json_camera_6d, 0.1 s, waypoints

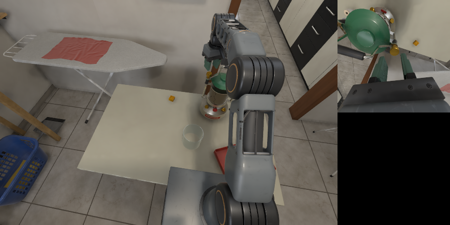R 202 -223 739, 0 57 82, -94 28 -20, 34. Base. Camera 812, 0 -56 -83
{"arm": {"position": [0.202, -0.223, 0.739], "rotation": [0.346, 0.770, -0.535, -0.938, 0.285, -0.197], "gripper": 0.034}, "base": [0.000, 0.000, 0.000]}

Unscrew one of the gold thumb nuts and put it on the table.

{"arm": {"position": [0.201, -0.205, 0.757], "rotation": [0.346, 0.770, -0.535, -0.938, 0.285, -0.197], "gripper": 0.034}, "base": [0.000, 0.000, 0.000]}
